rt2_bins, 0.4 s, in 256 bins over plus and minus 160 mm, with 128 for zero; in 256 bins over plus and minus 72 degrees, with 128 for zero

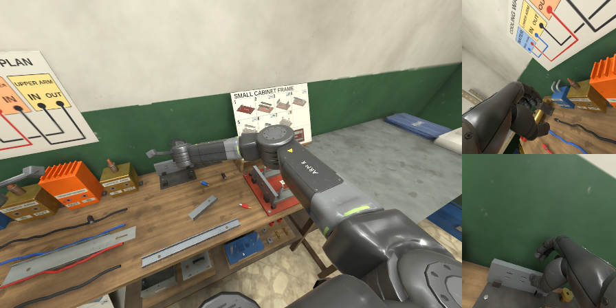R 687 3 120, 42 22 -88, 90 -16 40, 33, tips 15 22 124, 23 71 125, 7 71 125, -10 40 66, -21 39 59. L 500 480 242, 21 49 -85, -62 -60 -50, 45, tips 15 -17 124, 21 -76 126, 4 -77 125, -12 -77 122, -28 -79 109. Base. Head -22 39. Camera 79 -30 588, 71 -30 -64, -38 -93 1

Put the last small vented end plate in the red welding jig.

0 133 134 128 128 129 132 166 128 128 128 128 128 128 128 128 128 128 128 128 128 128 128 128 128 128 128 128 128 134 128 128 128 128 128 128 128 128 128 128 128 128 128 128 128 128 128 128 128 128
